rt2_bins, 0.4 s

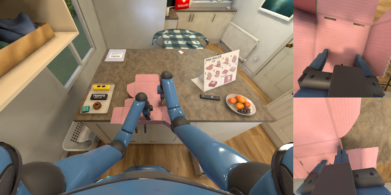R 636 -126 994, 2 1 -100, 2 -100 -1, 3. L 512 -21 928, 0 -24 -97, -100 -1 0, 88. Base. Head 0 52. Camera 103 0 1663, 62 0 -78, 0 -100 0

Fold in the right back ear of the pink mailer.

0 91 128 125 129 103 129 246 128 128 128 128 128 128 12 128 128 128 128 128
